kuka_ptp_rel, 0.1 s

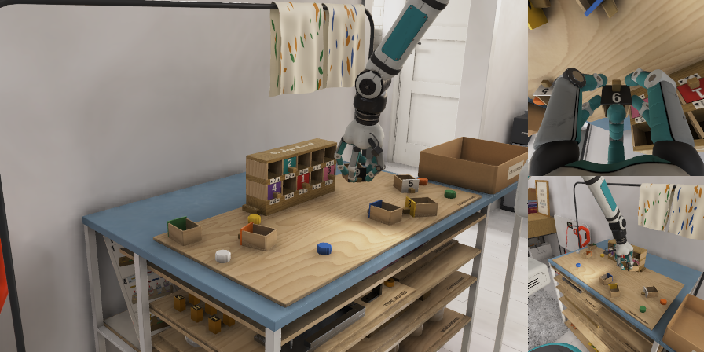R joints 18 36 109 -23 23 15, 587 -205 95, 18 -21 -96, 95 -20 22, 42, tips 0 -35 147, 33 -11 147, 19 25 148, 13 -17 93, -28 -10 147. Torso joints 655. Base. Camera 83 1043 487, 51 -80 -30, -84 -54 1

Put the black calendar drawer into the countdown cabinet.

PTP_REL {A1 -2.00, A2 -0.92, A3 1.82, A4 2.40, A5 -2.11, A6 -7.65}
GRIP(27.2)
